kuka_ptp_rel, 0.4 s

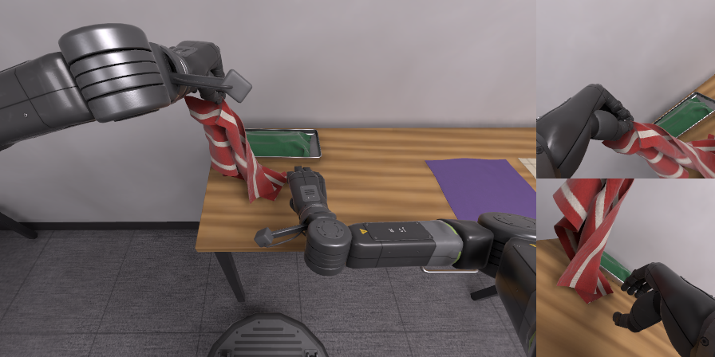R joints 53 36 -89 130 -15 -89 86, 425 -63 889, 50 5 -86, 86 8 50, 40, tips 14 19 125, 21 74 126, 4 74 126, -12 75 122, -28 77 109. L joints 90 41 -68 131 42 -90 72, 468 90 1130, 42 -8 -91, -89 15 -43, 0, tips 14 -43 124, 20 -52 126, 2 -48 126, -13 -47 122, -28 -49 110. Torso joints 295. Base. Head 0 50. Camera 87 0 1379, 61 0 -79, 0 -100 0

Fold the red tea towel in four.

R: GRIP(40.2)
L: GRIP(0.1)
